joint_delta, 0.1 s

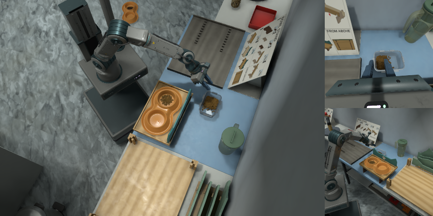R joints -21 23 25 104 -61 24 -122, 562 377 151, 62 28 -73, 51 -85 11, 30. Torso joints 392. Base. Camera 1022 -195 1502, -34 20 -92, 57 82 -4

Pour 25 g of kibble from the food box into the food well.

R466528477504490505523500 B500500500
